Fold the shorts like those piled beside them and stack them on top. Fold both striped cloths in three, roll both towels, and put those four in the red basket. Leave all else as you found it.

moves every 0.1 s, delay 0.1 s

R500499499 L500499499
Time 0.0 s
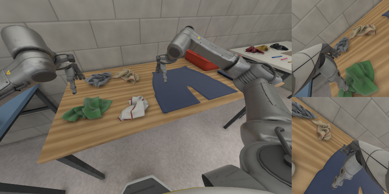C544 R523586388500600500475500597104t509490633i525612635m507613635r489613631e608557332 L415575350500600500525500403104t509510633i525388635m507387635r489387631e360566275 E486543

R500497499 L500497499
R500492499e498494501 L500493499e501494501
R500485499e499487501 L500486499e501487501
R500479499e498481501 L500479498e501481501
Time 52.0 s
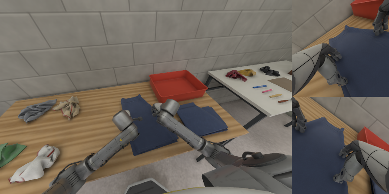C543 R517652359493600498471500596072t511507634i525595636m507595635r489596631e589639285 L471652344507600502529500404072t511493634i525405635m507405636r489404632e417640263 E486543

R498503498 L503503501
R498503499 L503503501
R499503499 L502503501
R499503499 L501504500
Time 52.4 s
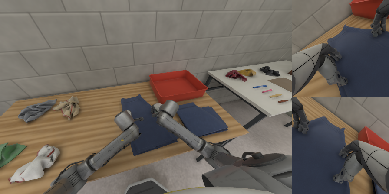C543 R516654359493600498471500596072t511507634i525595636m507595635r489596631e589640284 L472654345507600502529500404072t511493634i525405635m507405636r489404632e418640263 E486543

R499504499 L500504499
R499504499 L500504499
R500504499 L500504499
Rm500501500
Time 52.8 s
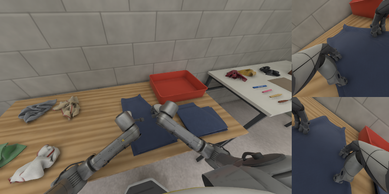C543 R516656359493600498471500596072t511507634i525595636m507595635r489596631e589640284 L472656345507600503529501404072t511493634i525405635m506405636r489404632e419640262 E486543

Lr500500499
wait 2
Rt501504500i500498500m500497501r500496500 Lt501496500i500504500m500503500r500503500
Rt501505500i500496500m500495501r500495500 Lt501495500i500505500m500505500r500506501
Rt501505500r500495500 Li500505500
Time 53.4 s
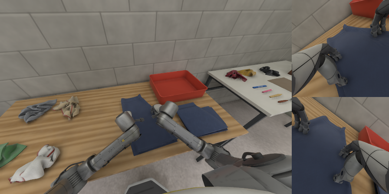C543 R516656359493600499471499596070t512507634i525594636m507594635r489594631e589640284 L472656345507600503529501404070t512492634i525407635m506405635r489405631e419641262 E486543

R500502498t501505500i500496500m500495500r500495500 Lt501495500i500505500m500505500r500505500
Rt501505500i500496500m500495500r500495500 L499502498t501495500i500505500m500505500r500505500
Rt501505500i500496500m500495500r500495500 Lt501495500i500505500m500505500r500505500
Rt501505500i500495500m500495500r500495500 Lt501495500i500505500m500505500r500505500
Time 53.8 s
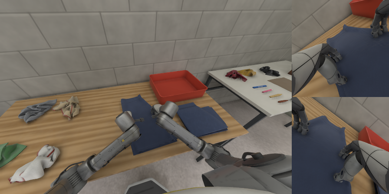C543 R516656359493600499471499596062t512511634i525590636m507590635r489587631e589640283 L472656345507600503529501404061t512489634i525413635m506410635r489411631e419640262 E486543

Rt501505500m500495500r500495500 Lt501495500i500505500m500505500r500505500
Rt501505500i500495499m500495500r500495500 L500502499t501495500i500505500m500505500r500505500
Ri500495499m500495500r500495500 Li500505500m500505500r500505500
Rt501505500i500495500m500495500r500495500 Lt501495500i500505500m500505500r500505500
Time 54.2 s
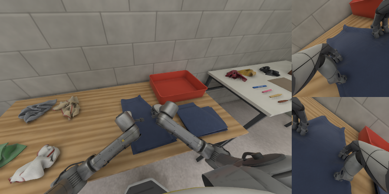C543 R516656359493600499471499596055t513514634i525585635m507586635r489581631e589640283 L472656345507600503529501404053t513485634i525418635m506414635r489416631e419641262 E486543

Ri500496500r500495500 Li500505500r500505500
Rt501505500i500496500m500496500r500495500 Lt501495500i500505500m500504500r500505500
Rt501505500i500495500m500496500r500495500 Lt501495500i500505500m500504500r500505500
Rt501505500m500496500r500495500 Lt501495500i500505500m500504500r500505500
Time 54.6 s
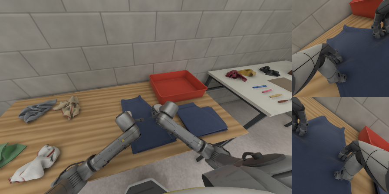C543 R516656359493600499471500596048t513517634i525580635m507583635r489575631e589640283 L472656345507600503529501404046t513483634i525423635m507418635r489421631e419640262 E486543

Rt501505500i500496500m500496500r500495500 Lt501495500i500505500m500504500r500505500
Rt501505500i500495500m500496500r500495500 Lt501495500i500506500m500504500r500505500
Rt501505500m500496500r500495500 Lt501495500i500506500m500504500r500506500
Rt501505500i499495500m500496501r500495500 Lt501495500i500506500m500504501r500506500
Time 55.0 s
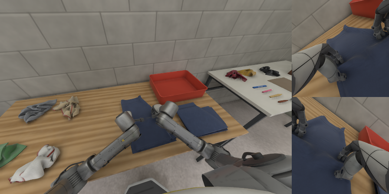C543 R516656359493600498471500596041t513520634i525575635m507579635r489569631e589640284 L472656345507600503529501404038t514480634i525429636m507422635r489427632e419640262 E486543

Rt501506500i499495500m500496501r500495500 Lt501495500i500507500m500504501r500506500
Rt501506500i500495500m499496500r500495500 Lt501494500i500507499m500504500r499506500
Rt501506500i500495500m499495500r500495500 Lt501494500i500507499m500505500r499506500
Rt501506500i500494500m500495500r500495500 Lt501494500i500507500m500505500r500506499
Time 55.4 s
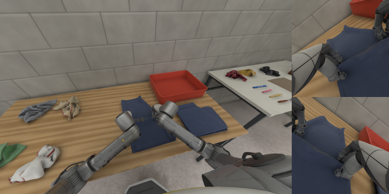C543 R516656359493600498471500596033t514523634i525570636m507575635r489563631e589640284 L472656345507600503529501404029t514476634i525436636m507426635r489434632e419640262 E486543

Rt501507500i500494500m500496500r500495500 Lt501493500m500505500r500506499
Rt501507500i500494500m500495500r500495500 Lt501493500i499506500m500505500r500506500
Rt501508499i500493499m500495500r500494500 Lt501492500i499508499m500505500r500505500
Rt501508499i500493499r500494500 Lt501492499i499508498m500505500r500505500
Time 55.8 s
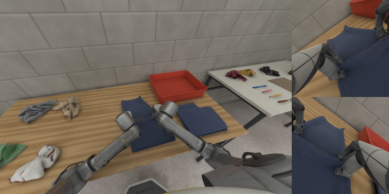C543 R516656359493600498471500596023t515527635i525564636m506570635r489558632e589640284 L472656345507600503529501404019t515472635i525442636m507432635r488440632e419640263 E486543

Rt501508499i500493499m500495500r500494499 Lt501496499m500505500r500506499
Rt501507500i500494500m500495500 Lm500505500r500506500
Rt500502500i499494500 Lm500505500r500505500
Ri499493499m500495500 Lm500505500
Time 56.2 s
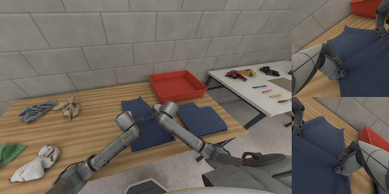C543 R516655359493600498471500596015t515530635i526558636m507565635r489553632e589640284 L472656345507600503529501404013t515471635i525447635m507437635r488446632e419640262 E486543

Ri499493498m500495500 Lm500506500
Rm500495500 Lm500506500
Rm500494500 Lt501489498m500502499
Rm500494500 Lt503475493i497510496m499505497
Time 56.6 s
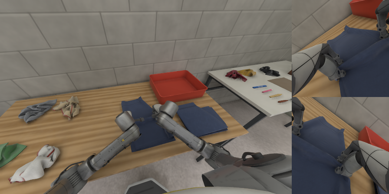C543 R516655359493600498471500596012t515529635i525554636m507561636r489552631e589640284 L472655345507600503529501404011t515471635i525447635m507441636r488448632e419640263 E486543

Rt502512498i499496499m500497499 Lt504463487i495517493m499509495
Rt503526492i497489495m499494496 Lt505462484i495520490m499510495
Rt505538485i495481491m499491494 Lt505463484i494520490m499509496
Rt505540483i494479490m499489494 Lt505462484m499510496
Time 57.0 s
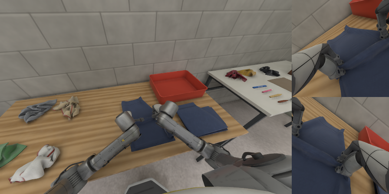C543 R516655359493600498471500596007t516532635i525554636m507558635r489552631e589640284 L472656345507600503529501404005t516467634i525448635m506443634r488448632e419641263 E486543

Rt505538484 Lt505462484i494520490
Rt504537485 Lt505461484
Rt505538484 Lt505461483m500510495
Rt505538484m499490496 Lt505461483
Rt505538483 Lt505461483
Rt505538483i494479489m499489495 Lt505461483
Rt505538483 Lt505461483
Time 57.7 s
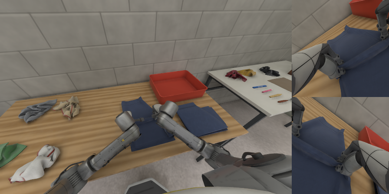C543 R516655359493600498471500596005t516534634i525553635m507558635r489553632e589640284 L472656345507600503529500404004t516466635i526448635m505444635r488447632e419640263 E486543

Rt505538483 Lt505461483
Rt505538484 Lt505461483
Rt505538484 Lt505461483
Rt505538484 Lt505461483
Rt505537483i493478489 Lt505461483
Rt505537483 Lt505461483
Rt505537483 Lt505461483
Rt505537483 Lt505461483
Rt505537483 Lt505461483
Rt505537483 Lt505461483
Rt505537483 Lt505461483
Rt505537483 Lt505461483
Rt505537483 Lt505461483
Rt505537483 Lt505461483
Rt505537483 Lt505461483
Rt505537483 Lt505461483
Rt505537483 Lt505461483
Rt505537483 Lt505461483
Rt505537483 Lt505461483
Rt505537483 Lt505461483
Rt505537483 Lt505461483
R500500499t505537483 L499499499t505461483
R500493499t505537483 L499492499t505461483
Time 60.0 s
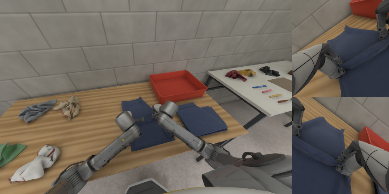C543 R516655359493600498471500596005t516535634i526554636m507558635r489553632e589640284 L472656345507600503529500404004t516466635i526448635m505444635r488447632e419640263 E486543

R500486499t505537483 L499486500t505461483e496494510
R500481499t505537483 L500482499t505462483m501510495e490488516
R500480499t505537483 L500480499t505462483e489487517
R500480499t505537483 L499481498t505462483m500510495e496490514
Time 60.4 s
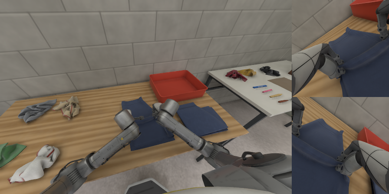C543 R516651358493600498472500596005t516535634i526555636m507558635r489553632e589639285 L472651345507600502529500404003t516465634i526447635m506445635r488447632e417638265 E486543

R500480499t505537483 L499481499t505461483
R500481499t505537483 L500481499t505461483
R499485499t505537483 L500484499t505461483
R499492499t505537483 Lt505461483m499511495
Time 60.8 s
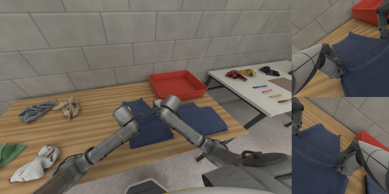C543 R516643358493600498472500596005t516535634i526555636m507558635r489553632e588638290 L472643345507600503529500404003t516465635i526447635m507445635r488447632e416635270 E486543

Rt505537483 Lt505461483
Rt505537483 Lt505461483
Rt505537483 Lt505461483
Rt505537483 Lt505461482
Rt505537483 L500499499t505461482e490492507
Rt505537483 Lt505461482e474479518
